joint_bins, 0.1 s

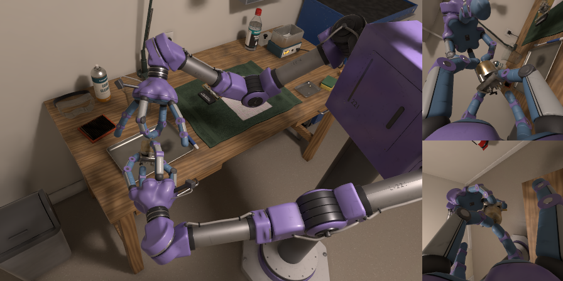R joints 39 14 86 101 -124 -168, 710 -180 297, 28 69 -67, -55 -45 -70, 2, tips 0 -11 164, 117 0 177, 0 11 164, -116 0 177. L joints 52 -10 30 -126 101 123, 727 -131 256, -4 -100 0, -95 4 -32, 38, tips 0 27 176, 60 0 179, -2 -30 178, -59 0 178. Camera 782 438 993, -27 -61 -75, -95 30 10

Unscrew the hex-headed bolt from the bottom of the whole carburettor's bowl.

128 127 128 127 128 127 0 128 124 132 128 128 128 128 133 136 128 128 128 128 128 128 128 128 128 30 128 128 128 128 128 128 128 128 128 128 128 128
